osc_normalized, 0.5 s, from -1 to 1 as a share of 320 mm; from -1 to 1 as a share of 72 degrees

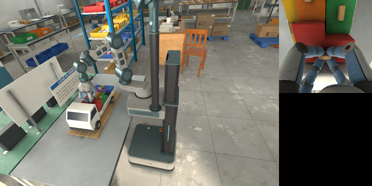R 424 218 189, 1 9 -100, -73 69 6, 16, tips 0 -18 155, 18 0 156, 0 17 156, -17 0 155. Base. Camera -178 913 848, 23 -76 -61, -97 -23 -8

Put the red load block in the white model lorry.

[-0.002, 0.000, -0.090, 0.000, 0.000, 0.000, 0.99, 0.000, 0.000, 0.000, 0.000, 0.000, -0.003, 0.000, 0.000, 0.000, 0.000, 0.000, 0.000, 0.000, 0.000, 0.000]
